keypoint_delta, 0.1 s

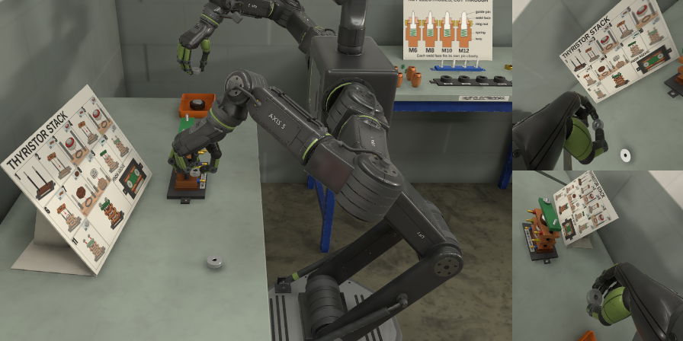R -175 529 1492, -5 100 5, -79 -1 -61, 25, tips 15 25 125, 21 66 126, 4 65 126, -12 59 122, -27 61 110. L -115 547 898, 1 100 0, 100 -1 3, 8, tips 18 -30 107, 18 -62 108, 6 -45 63, -10 -43 56, -22 -42 51. Base. Camera 755, 1 51 86, 100 -2 0

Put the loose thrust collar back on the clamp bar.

R500500501488500489512500508t503528491i499479492m501493497r500501500l499501500 L491488553491500501508500501t499498498i501506497m500500500r500500500l500500500 B500500500
